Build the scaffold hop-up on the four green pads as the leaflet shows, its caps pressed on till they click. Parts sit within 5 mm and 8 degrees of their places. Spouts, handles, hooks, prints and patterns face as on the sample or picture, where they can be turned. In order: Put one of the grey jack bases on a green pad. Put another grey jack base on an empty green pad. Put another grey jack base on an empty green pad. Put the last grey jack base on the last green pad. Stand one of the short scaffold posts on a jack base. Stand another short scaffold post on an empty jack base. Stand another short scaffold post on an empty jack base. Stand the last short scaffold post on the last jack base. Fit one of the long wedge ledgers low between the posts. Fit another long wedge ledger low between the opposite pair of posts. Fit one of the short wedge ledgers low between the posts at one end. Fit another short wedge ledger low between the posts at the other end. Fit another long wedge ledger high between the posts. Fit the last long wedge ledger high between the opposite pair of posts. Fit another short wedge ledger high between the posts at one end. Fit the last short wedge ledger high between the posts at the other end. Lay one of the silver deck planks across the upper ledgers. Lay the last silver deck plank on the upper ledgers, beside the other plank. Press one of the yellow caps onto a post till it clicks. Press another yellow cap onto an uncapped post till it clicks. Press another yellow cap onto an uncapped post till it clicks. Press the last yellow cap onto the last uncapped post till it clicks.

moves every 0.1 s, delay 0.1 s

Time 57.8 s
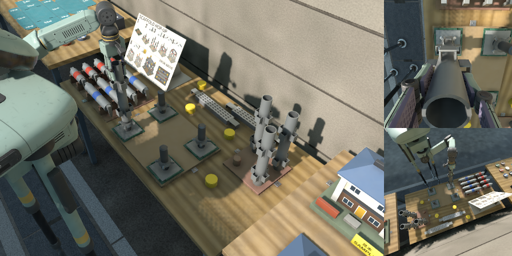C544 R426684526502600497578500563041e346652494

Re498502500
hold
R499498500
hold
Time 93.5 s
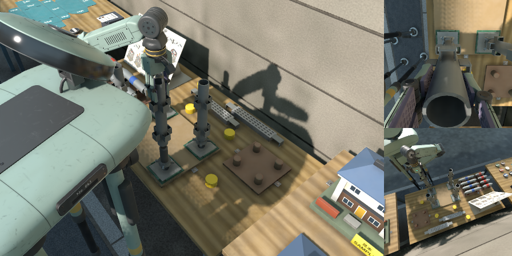C544 R474662467500600500578500563041e397646485

R499509500497501499500e490503495
R500509500e491500494
R500512500e494502497
R500515500e493504498
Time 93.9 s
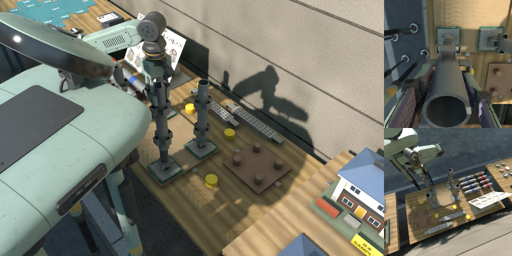C544 R474667467502600496578501562041e393648484

R500521500e488500491
R499525500e487500490
R499523500e491504495
R500520500
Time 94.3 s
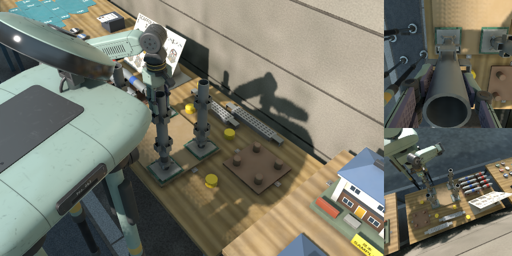C544 R473678468502600496578501562041e389649481

R500515500
R500510499
R500504499
hold
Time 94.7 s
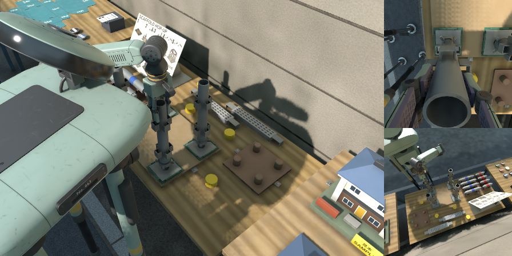C544 R474686468502600497578501562041e387652481

hold
R500501500500500500527
R500500500
hold
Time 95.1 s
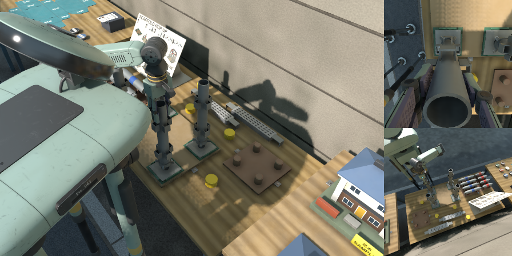C544 R474687467502600497578500562044e387653481

hold
hold
hold
hold
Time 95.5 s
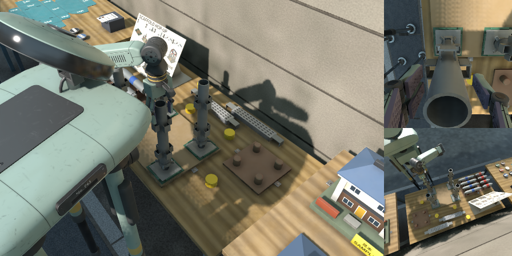C544 R474686467502600497578500562068e387653481

hold
R499489500
R499476501
R500465502
R499459504
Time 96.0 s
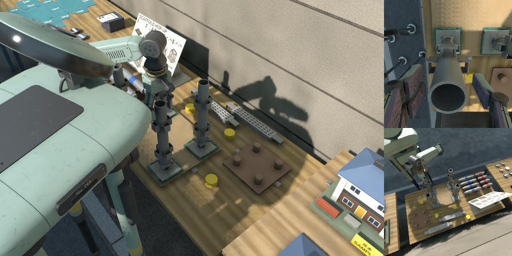C544 R473679468502600497578500562068e388651481

R498463509
R497472517500500501491e505488497
R496484530
R495495540e497501498
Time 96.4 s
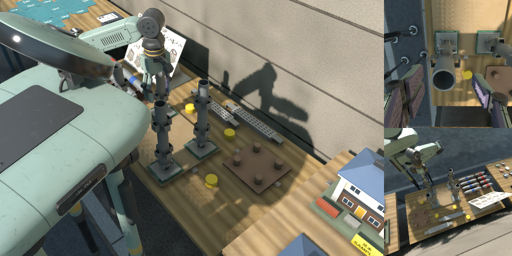C544 R472665473502600497578501562065e390645480

R492505546e493502495
R489510549e490500492
R486513551e490501493
R484513551e493505497
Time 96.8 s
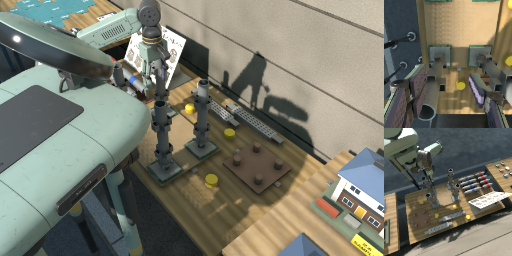C544 R468667493501600496578501562059e388645479

R482514551e494501495
R480515549e495501496
R478514547e497508502
R477515549e499512506
